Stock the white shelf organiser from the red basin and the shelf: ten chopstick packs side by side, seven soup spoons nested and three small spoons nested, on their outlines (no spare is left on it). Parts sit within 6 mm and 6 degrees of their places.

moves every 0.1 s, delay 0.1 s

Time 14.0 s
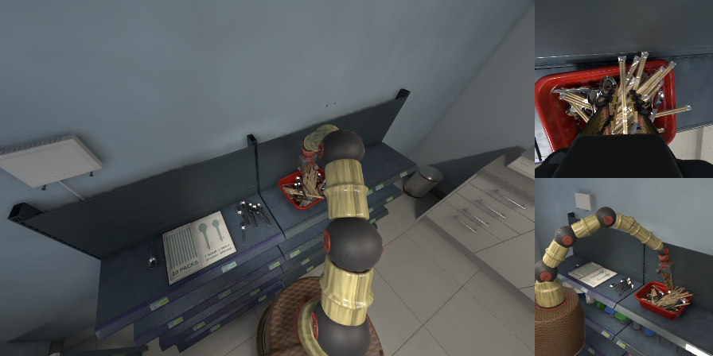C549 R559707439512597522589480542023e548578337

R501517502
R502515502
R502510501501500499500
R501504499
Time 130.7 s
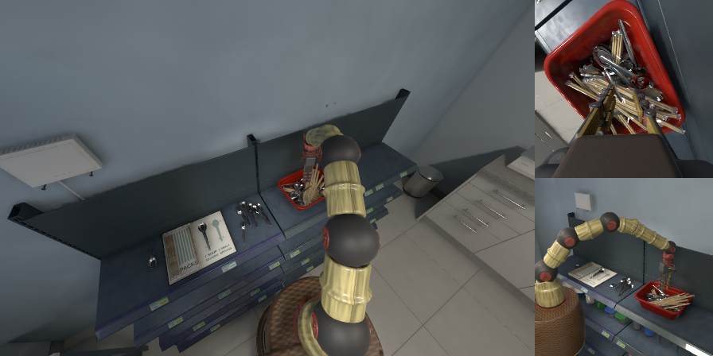C549 R557705428504600492483509598027e550584341

R490502495498470500500
R491503495498470500500
R493503496498472500500
R493504496498475501500
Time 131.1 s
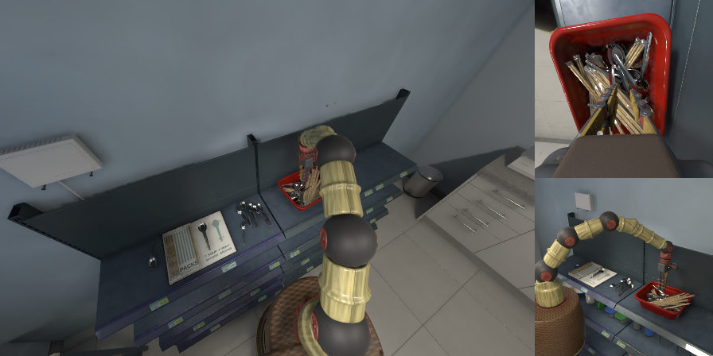C549 R553707427508599491443512582026e547584341

R493507496498482501500
R494510496499490500500
R496513496500496500500
R499512497
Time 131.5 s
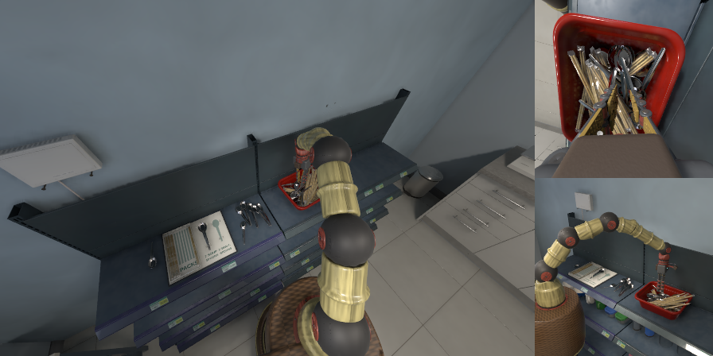C549 R551711426509599491429513570026e545586342

R500507497
hold
hold
hold
hold
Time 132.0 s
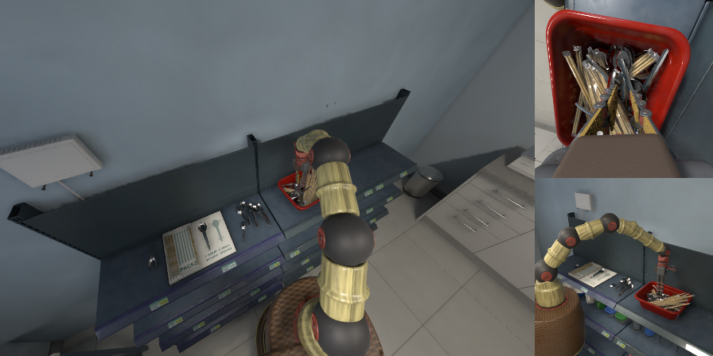C549 R551714425509599491429513570026e545587342

hold
hold
R501498498
hold
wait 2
